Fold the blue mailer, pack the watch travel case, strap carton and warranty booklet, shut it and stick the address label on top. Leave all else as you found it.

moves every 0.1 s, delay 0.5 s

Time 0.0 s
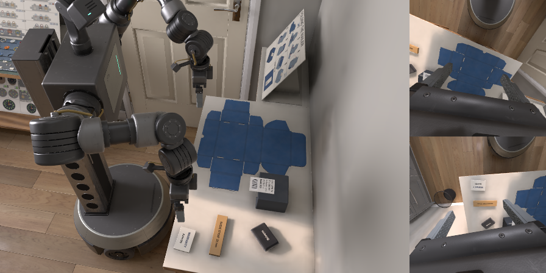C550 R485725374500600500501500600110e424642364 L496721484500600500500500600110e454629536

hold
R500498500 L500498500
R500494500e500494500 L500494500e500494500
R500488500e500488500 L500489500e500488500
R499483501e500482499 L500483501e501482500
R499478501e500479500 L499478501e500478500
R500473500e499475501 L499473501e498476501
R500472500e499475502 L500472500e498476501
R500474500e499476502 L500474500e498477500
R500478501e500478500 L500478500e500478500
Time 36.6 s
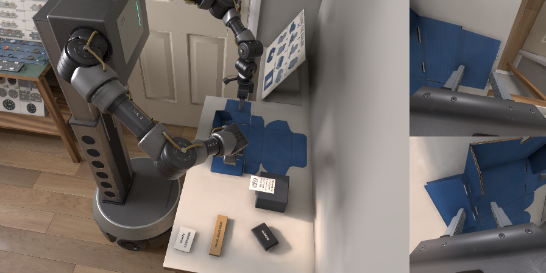C550 R529784463508590543517456588058e480700395 L544792544499600494518506598059e519689592

L499488489
L498484489
L498482486497501501500
L498481484496501501500
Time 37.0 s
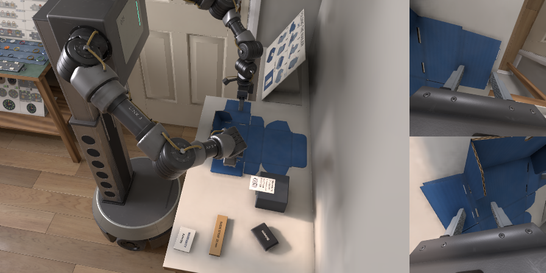C550 R529786464509589545516454587058e479701395 L544792544499600495518505598060e519689591

L497481480494501501500
L496482476491501502500
L495485472490501503500
L494489468489501503500
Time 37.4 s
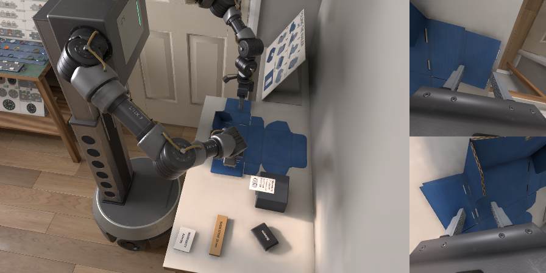C550 R529786463509589544517455588058e479701395 L544787542499600495518505598060e520687592

L494495465488501503500
L493502465488501503500e498508498
Re501500500 L494510467488501503500e497513497
L494517471488501503500e495518496
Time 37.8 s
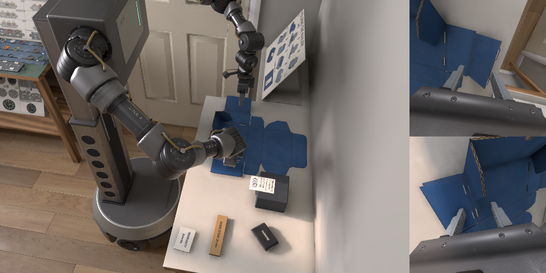C550 R529786463509589544516455588058e479701395 L543778538498599490518511598060e521684594

L496523478487500504500e492522500
L497524482486500504500
R500505504 L498520486487500503500
R500502503 L498520490488500502500
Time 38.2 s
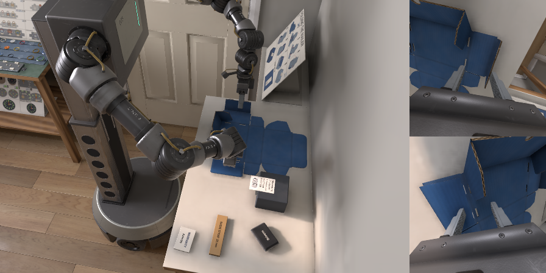C550 R529786463510589544516454588058e479701395 L541773525497597477518523596057e521683593

R499489498497500501500 L499514494
R498475491490500503500 L500505499
R497471480486500503500 L501491505505500499500
R495478471486500503500 L502480512511500498500
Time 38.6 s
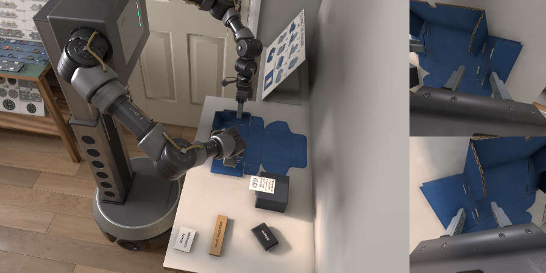C550 R529786463509589544517455588058e480700395 L539781516493592462517539590058e519690592

R494494463489500502500 L504476520515500497500
R497509461491500502500 L506481528515500497500
R502523473490500502500 L510495535512500498500
R507529489488500503500 L513509537509500498500e502492505
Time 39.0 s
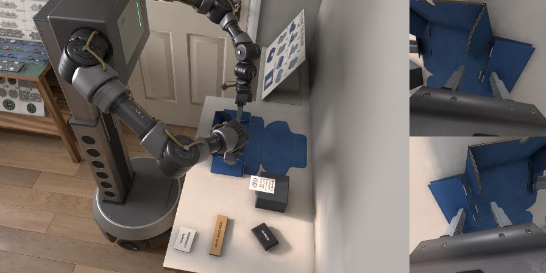C550 R529780461507593536517463591058e482697395 L539785514491589455516546587058e516695593

R506522500491499502500 L512525526510500498500
L511530510512500498500
R500502500499500500500 L505522499509500499500
hold
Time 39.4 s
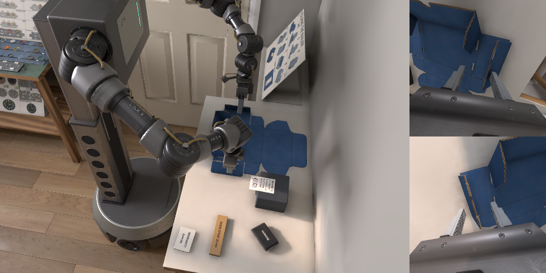C550 R527780446504598522518478596058e483691391 L540776523495596472518528594058e520687593

hold
hold
R500499502
hold
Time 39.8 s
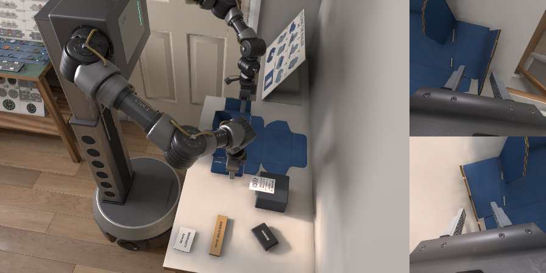C550 R529786446502599512518488598058e487694399 L545786532497599486518514597058e520687589

R500501499 L500501498
R502507504498500500500 L500507494502500499500
R505513510496500500500 L500513491504500499500
R505514512 L500514491
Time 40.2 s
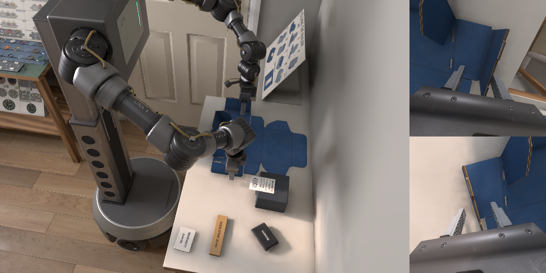C550 R529787446502599512518488598058e487694399 L545787531497599488518513598058e521688586

R503511510498500501500 L499510492502500500500
R502506509 L498506491
R502503511 L497502489
R502499511 L498499491
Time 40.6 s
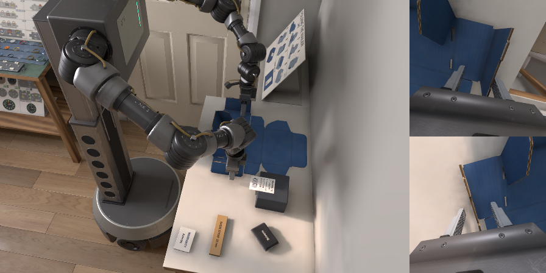C550 R529788446502599511518489598058e487694400 L545788530498599489518512598058e521689585

R501495508 L500494495499500500500
R502487509e502491495 L499486494
R502479510 L498479491
R502475513503500499500 L496475486497500500500
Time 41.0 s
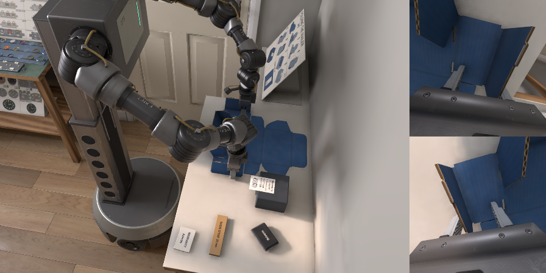C550 R531791450501600506519494598059e490696407 L545791527498600493518507598058e520691578

R503475512504500499500 L498475486496500501500e505486503
R505482495504500499500 L506483502e503488512
R509491476 L517491519497501501500e502490518
R521501473501500499500 L529501518499500500500e501495504
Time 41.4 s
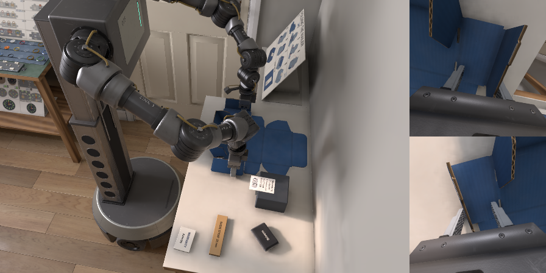C550 R531788451501600506518494598060e491695408 L545788526499600494518506598060e521690577

R533509487500500499500 L536509500500500498500e501500477
R533519504499500498500 L529519483
R525523515498500498500 L518524477501500498500
R513517514 L507517482
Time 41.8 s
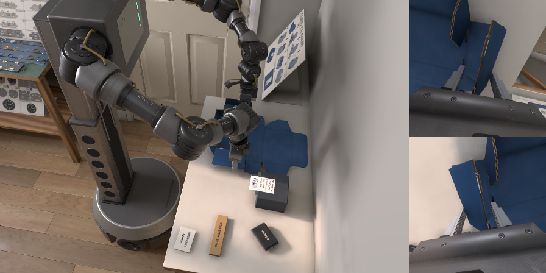C550 R532780451502600509518491598058e492690405 L546780525498600491518509598058e523685579

R504506507
hold
hold
hold
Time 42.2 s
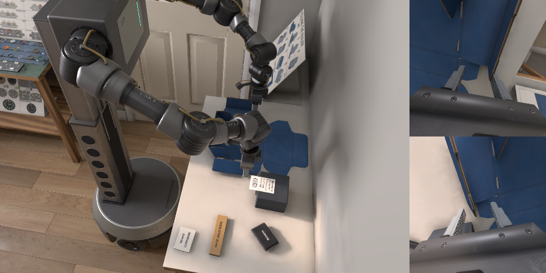C550 R544785447503600509518491598058e494690410 L558785525499600491518509598058e523685573

R503505501 L502506498
R505510502 L502510496
R504511504500499500500 L501511494
R502508505 L499508492
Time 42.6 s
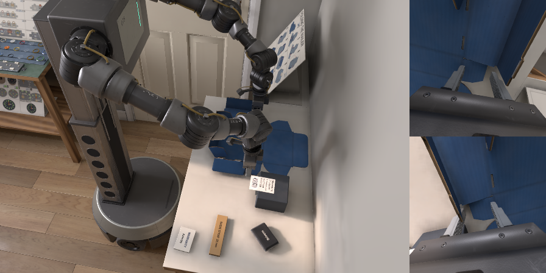C550 R546788450504600507518492598058e496692417 L559788521501600492518508598058e521688565

R501504504 L498505490
L497502487
L498500489
L499496494
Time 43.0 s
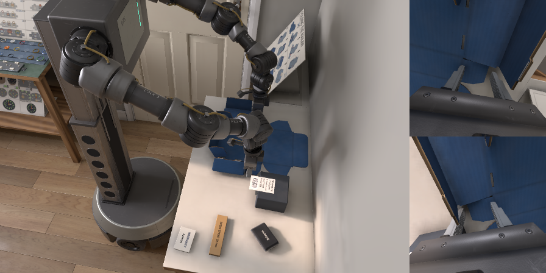C550 R547791451504600507518492598058e496693419 L560790520501600492518508598058e521689562

L500491495
L500487494
L499485493
L498484491498500500494
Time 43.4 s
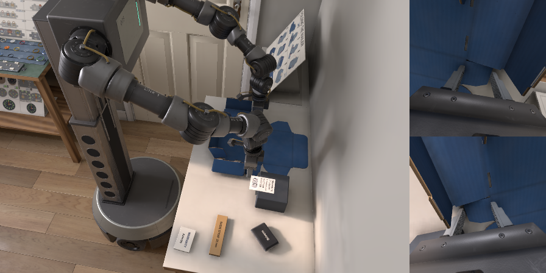C550 R547791451504600506517493598059e497693423 L559791517501600493518507598059e519691557

L498483488495500500500
L498485486493500500486
L497487482491501500500
R501503504 L496491478489501499488
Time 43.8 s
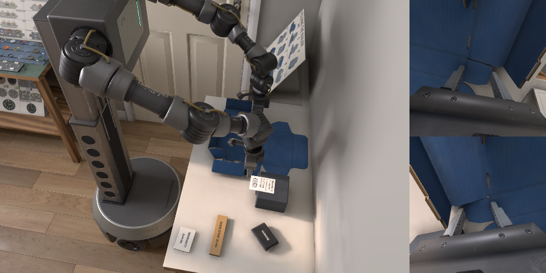C550 R547791451504600506517494598059e497693423 L559789517501600493518507598059e520689558

L496496477488501498500
L495504475488501498494e498508513
L496511477488501499500
L496517479488501500500
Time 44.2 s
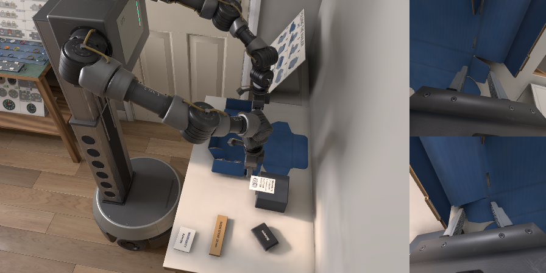C550 R547791451504600505517494598059e497693423 L559781514502599488518511598047e522685563

L497523483489501501500
L498526487489501502500
L499517486487501502500
L498517490488501502500
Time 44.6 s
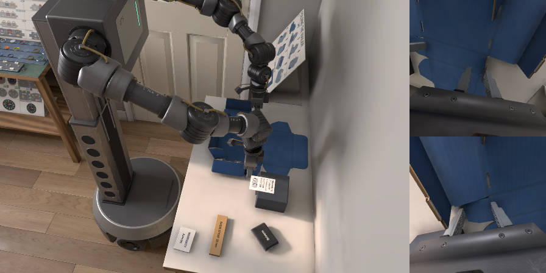C550 R547791451504600506517493598059e497693423 L557776506505597475520524595029e523685569

L499517495
R501503504 L500515498497500500500
R502503509 L501509499
R502503513
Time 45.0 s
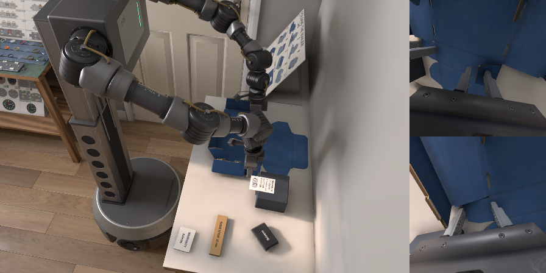C550 R547791451503600506517494598059e497693423 L556783499503593462521536591030e520691570

R503500514502500500500
R502496513
R503491512
R503487511
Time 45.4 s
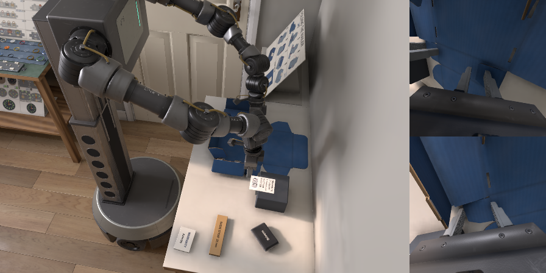C550 R547791451504600506517494598059e497693423 L555788496501588452521547586029e518697569

R503486513
R503485515504500499493
R504485517506500498500
R504486519509499497485
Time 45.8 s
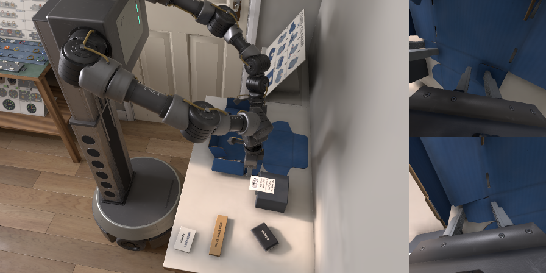C550 R547791452504600505518495598060e497693425 L556788497501588453521546586030e518697570

R505489523511499496500
R505495525511499496487
R505501526511499495500e494506489
R505508525512499494495
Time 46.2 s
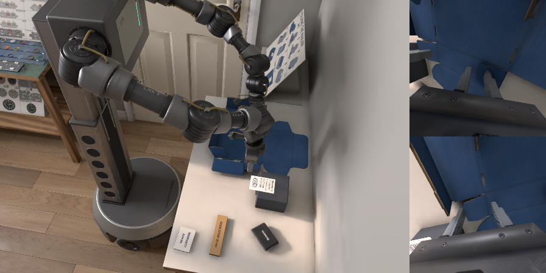C550 R548785454504600505518494598060e498690422 L556788497501588453521546587030e518697570

R504515522511499495500
R504519518511499496500
R503522514511499497500 L498508497
R504517514512499497500
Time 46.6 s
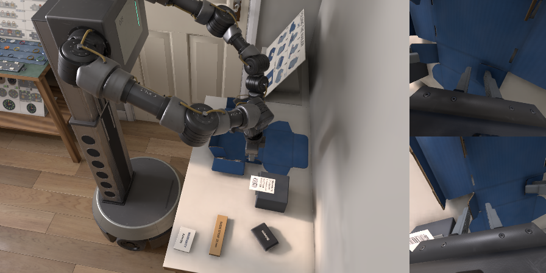C550 R549777460509598515516484597035e497688416 L556788497502588453521546586030e518697569

R503516513512499497500
R503517510511499498500 L498505497500500501500
R503512506508499499500 L499493502505500500500
R502505502503500500500 L500479509511499499503
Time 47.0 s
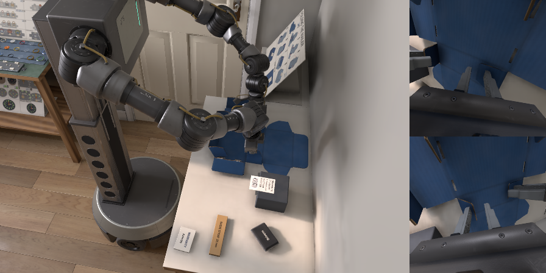C550 R550780470515595529513469594030e495692414 L556788497502588452521546586029e518697570

R500492496495501501500 L504474518514498497500
R497482489488501502503 L501480525515498497506e510476503
R496479481485501502500 L484493526515499497500e505485509
R496485476485501503500 L466502520514499496515e501497509
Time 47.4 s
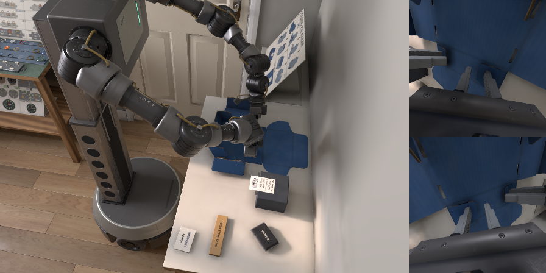C550 R551786474517589543511455588030e491699414 L556788497501589454520545587030e518697569

R500495478486502503500 L457509500514498493500e498506490
R505502484486502502500 L462511479513497491517
R507508487487502501500 L470516471511498491500
R509508488487501500497 L479520475508499493513
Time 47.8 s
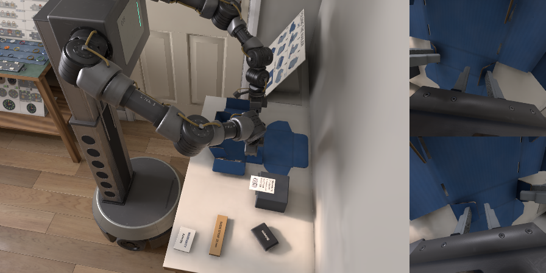C550 R551782471516592535513463592031e492697414 L556779504505596472520527594036e522689571

R508509488487501500500 L489524487505499496500
R507507491487501501500 L495524496
R505504494491501500500 L499516501
hold
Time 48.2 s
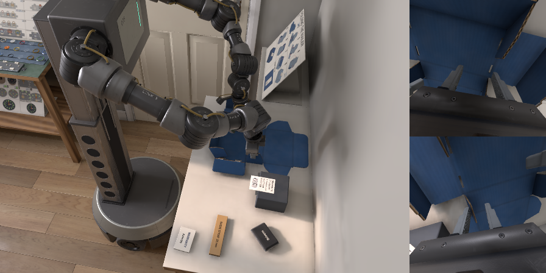C550 R551781464514598516516482597033e496691416 L540783502515598490518507598067e521690567

hold
hold
hold
hold
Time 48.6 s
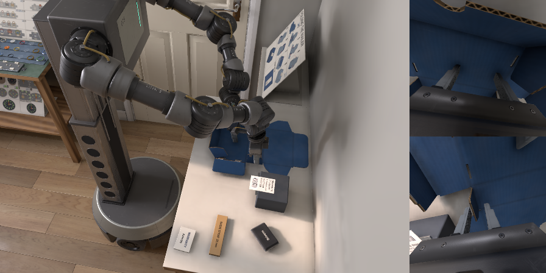C550 R554784459514599501517497598030e499690427 L536791498520598496518500598078e517696555

hold
hold
hold
hold
